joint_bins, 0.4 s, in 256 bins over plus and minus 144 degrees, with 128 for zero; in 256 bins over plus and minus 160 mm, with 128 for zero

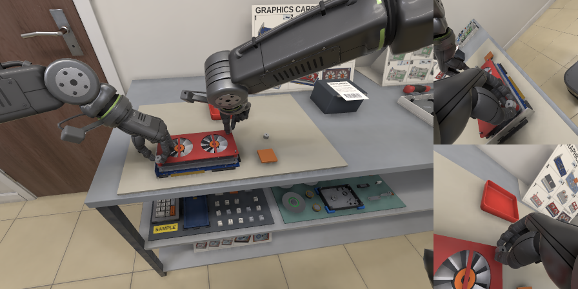R joints 137 20 -131 112 88 -66 109, 512 -95 65, -1 0 -100, 90 -43 -1, 7, tips 13 28 105, 20 48 105, 5 49 105, -8 33 52, -18 33 47. L joints 112 48 -104 112 125 -57 -38, 431 84 65, 0 2 -100, 4 100 2, 8, tips 12 -29 104, 20 -50 105, 6 -50 105, -8 -33 52, -17 -33 47. Torso joints 533. Base. Camera 134 -10 386, 70 -10 -71, -14 -99 0

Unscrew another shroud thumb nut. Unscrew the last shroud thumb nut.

121 142 134 128 133 144 79 0 128 129 127 128 127 127 128 128 127 128 128 126 128 129 127 141 125 118 140 96 130 194 0 128 126 127 127 131 126 128 130 127 128 128 126 128 128 126 128 128 128 128
